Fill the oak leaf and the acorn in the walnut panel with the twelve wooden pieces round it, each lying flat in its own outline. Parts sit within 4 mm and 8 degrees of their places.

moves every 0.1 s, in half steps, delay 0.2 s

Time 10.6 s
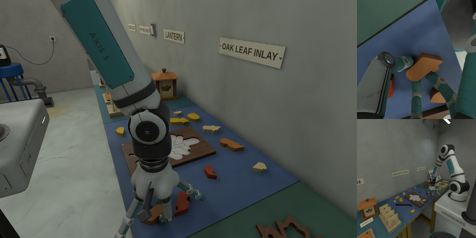C529 R489606329500600500448500585031t500477647i613463629m514520647r486519647l390464632e440453330

Rt500504498i499500501m498497498r502497498l498499498
Rt500508496i497501503m496495496r504494496l501500500
Rt500512494i493502506m496493495r506492495l504501503
Ri492503507l506502505
Ri493502506l505502504
Rt500510495i494502505r504492496l503501502
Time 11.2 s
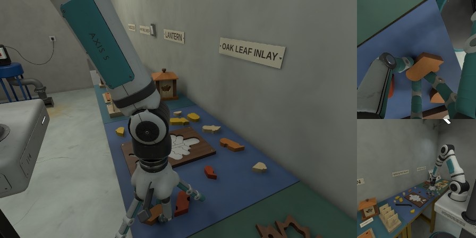C529 R489606329500600500448500585026t500479647i611464631m512517647r488517647l393465635e440453330

Ri494502505
hold
R498496498l498499499
R498490498
R498482498
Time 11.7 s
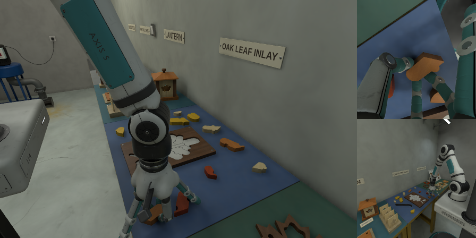C529 R489606329500600500448500585026t500479646i602467639m512517647r488517647l402468642e440453330

R498474500
R498466502
R501464510500498500500
R503468522500494500500
R506476542500488500500l501500501
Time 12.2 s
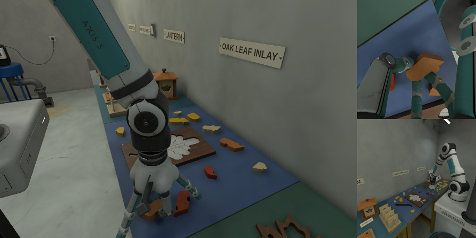C529 R489600329500600500448500585026t500479646i600467640m512517647r488517647l400467640e436451330

R511482562500482500500
R514488583500476500500
R517492599502472500500
R518496607502470500500
R518498607502470500500
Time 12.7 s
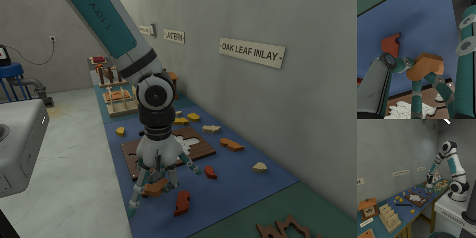C529 R491594343500600499436501577026t500479646i600467640m512517647r488517647l402468641e432449335

R516498607502470500500
R518496609502470500500
R518498607502470500500
R518498607502470500500
R518498607502470500500
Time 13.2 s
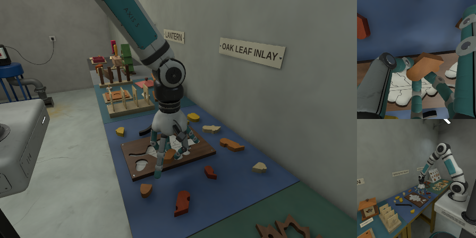C529 R496594370500600499419500558026t500479646i600467640m512517647r488517647l402468642e436453348

R517500603502472500500
R515506587502476500500m497492496r503491496l498500499
R512512567502482500500
R508514546502486498500
R503512528502492498500
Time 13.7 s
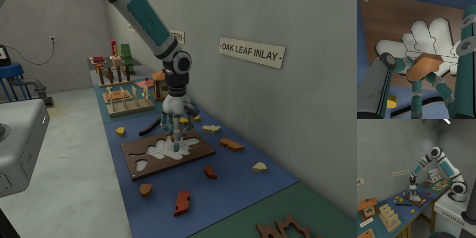C529 R501594402500600499405500532026t500479646i600467640m512517647r488517647l402468641e441460361

R501510512
R500506502
hold
R500500496
hold
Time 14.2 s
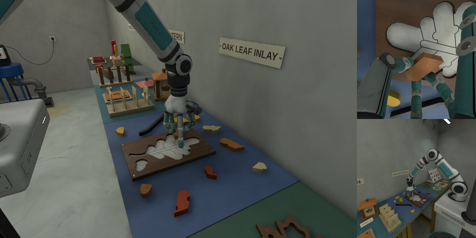C529 R503598409501600500403501525026t500479646i600467640m512517647r488517647l401468640e443464366

hold
R498500498500498500500
R498502498502498500500
R498506498502498500500
R500510498
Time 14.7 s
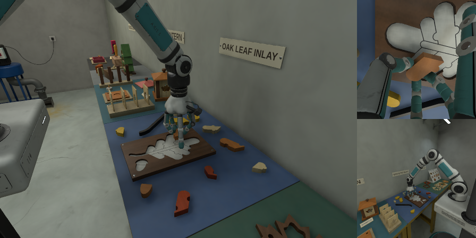C529 R503598409501600500403501525026t500479646i600467640m512517647r488517647l401468640e443464366

R500510498
R500508498
R498506496
R498506498
R500504498
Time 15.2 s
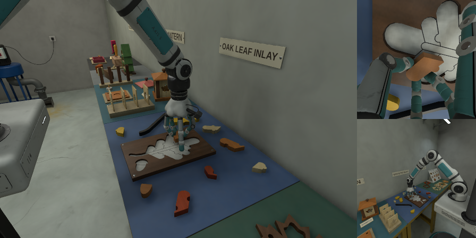C529 R503601409500600501403500524026t500479646i600467640m512517647r488517647l401468640e444466367

R500502498t500507497m498494497r503494497
Rt500502499m499498499r501498499
Rt500499500m500501500r500501500
Rr499501500
Rt500499500m501501500
